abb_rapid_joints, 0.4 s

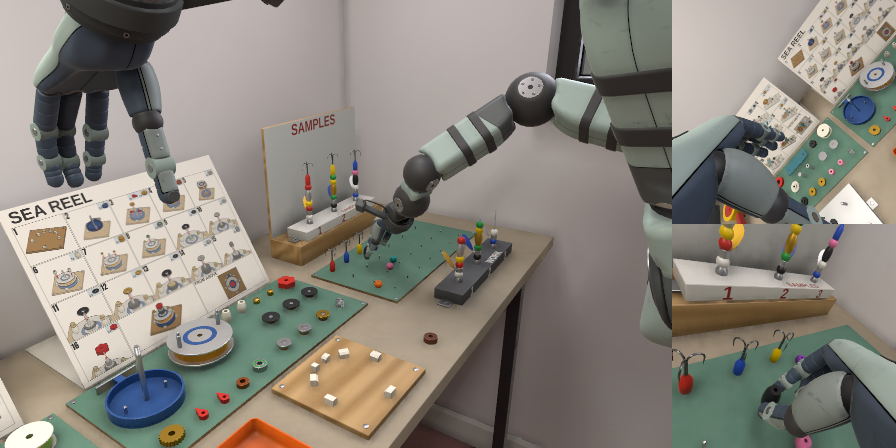R joints 108 6 36 73 51 13 48, 667 -177 827, 37 21 -91, 51 -86 1, 4, tips 13 27 105, 13 50 106, 6 37 57, -8 34 51. L joints 162 16 -65 68 -70 -44 5, 435 504 1198, -1 0 -100, -100 0 1, 81, tips 13 10 103, 18 -89 104, 3 -89 105, -11 -90 102. Torso joints 669. Base. Camera 107 697 1294, 56 -75 -36, -81 -59 -3
T_ROB_R: MoveAbsJ [107.6,5.6,35.9,72.5,51.3,12.6,48.4], vmax, fine, tool0;
T_ROB_R: g_MoveTo 4.2;
T_ROB_R: Set_thumb [12.6,26.6,104.5];
T_ROB_R: Set_index [13.1,49.6,105.6];
T_ROB_R: Set_middle [5.6,37.2,56.5];
T_ROB_R: Set_ring [-8.3,33.7,51.1];
T_ROB_L: MoveAbsJ [161.8,16.1,-65.0,67.9,-69.8,-44.0,5.4], vmax, fine, tool0;
T_ROB_L: g_MoveTo 80.6;
T_ROB_L: Set_thumb [12.6,10.3,103.3];
T_ROB_L: Set_index [17.7,-89.0,104.3];
T_ROB_L: Set_middle [3.4,-89.5,105.3];
T_ROB_L: Set_ring [-10.5,-90.1,102.1];
Set_torso [669.0];
Set_base [0.0,0.0,0.0];

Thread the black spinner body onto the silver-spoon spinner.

T_ROB_R: MoveAbsJ [118.0,15.0,37.0,88.7,54.1,15.5,49.2], vmax, fine, tool0;
T_ROB_R: g_MoveTo 0.0;
T_ROB_R: Set_thumb [13.7,34.7,102.5];
T_ROB_R: Set_index [14.2,41.1,102.9];
T_ROB_R: Set_middle [5.6,37.2,54.3];
T_ROB_R: Set_ring [-8.3,34.7,49.2];
T_ROB_L: MoveAbsJ [161.8,15.9,-65.1,68.1,-69.8,-44.0,5.4], vmax, fine, tool0;
Set_base [0.2,0.1,0.0];
